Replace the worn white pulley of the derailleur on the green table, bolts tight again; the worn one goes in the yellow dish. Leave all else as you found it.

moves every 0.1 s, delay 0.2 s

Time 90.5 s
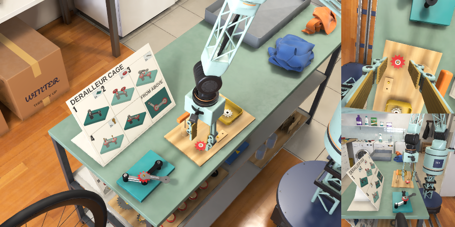C550 R539832493500600500424500565064e580637497

R500508500
R500514499
R500514499
R501508500
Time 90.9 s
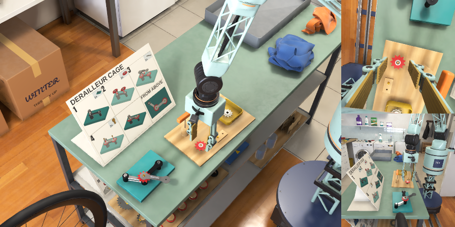C550 R539835493500600500424500565064e578640497

hold
hold
hold
R500500500500500500472
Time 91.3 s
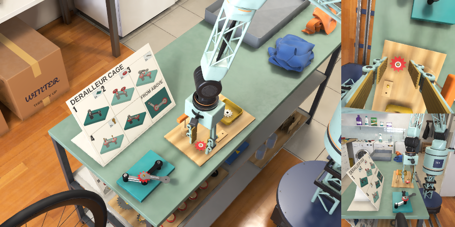C550 R539837493500600500424500565064e577641496

hold
hold
hold
hold
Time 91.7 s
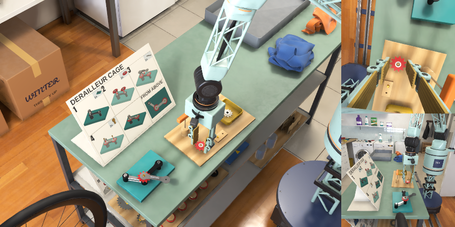C550 R539837493500600500424500565046e577641496

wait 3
R499489499
R496477498
R486469491
R472469483
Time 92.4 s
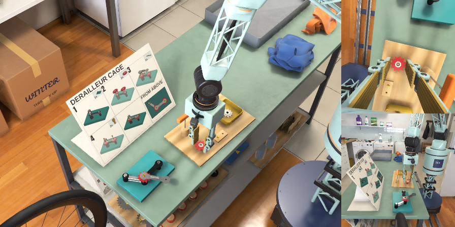C550 R539836493500600500424500565045e578640496

R462477477
R456486474
R453495472
R453498471
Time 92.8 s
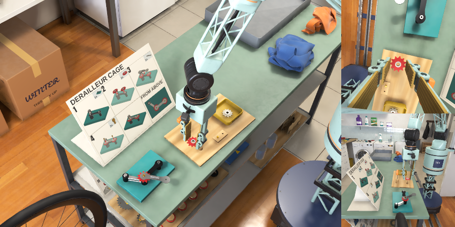C550 R526823486501600500424500566045e582636491

R454501472
R457503474
R468508481
R480512488
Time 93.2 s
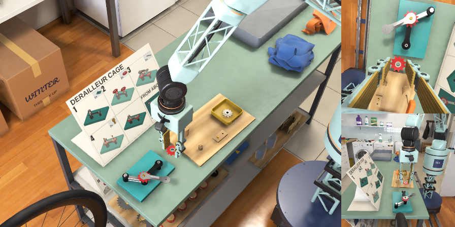C550 R506822474502600501424501566045e575645484

R490512494
R497508498
R501505500
R501503501
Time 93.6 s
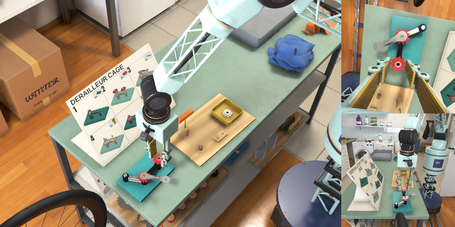C550 R498825469501600500424501565045e572650483

hold
hold
hold
hold
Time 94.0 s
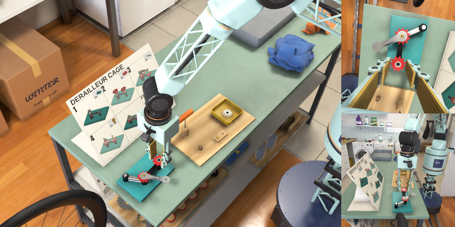C550 R499827469500600500424500565045e572651483

hold
R500501500
R500501500499500500500
hold
R500500500499500501500
hold
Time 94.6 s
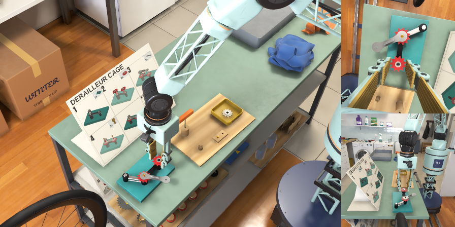C550 R499827469500600500424500566045e571651483

R500501500
R500502500
R500503500499500500500
R500504500
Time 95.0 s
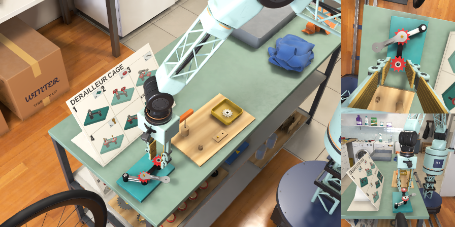C550 R499828469499600499424500566045e571651483

R500504500
R500503500
hold
hold
